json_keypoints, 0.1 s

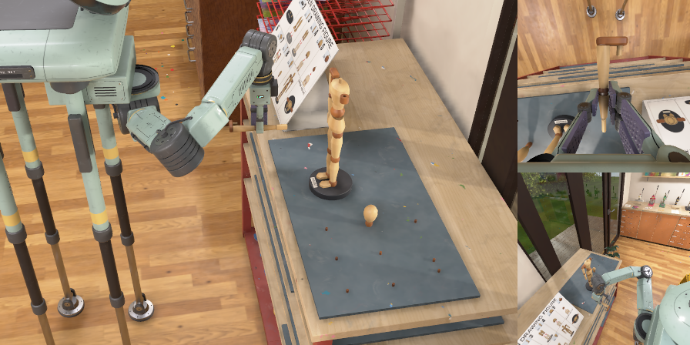R 553 -27 124, 0 0 -100, -1 100 0, 16. Base. Camera 476 -1551 1293, 4 75 -66, 100 -5 1
{"arm": {"points": [552.3, -26.8, 244.3, 552.9, -45.3, 124.4, 552.6, -9.1, 124.3]}, "base": [0.0, 0.0, 0.000]}

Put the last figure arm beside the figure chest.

{"arm": {"points": [552.5, -27.8, 244.3, 552.9, -42.0, 124.3, 552.7, -14.1, 124.3]}, "base": [16.6, -34.0, 0.000]}
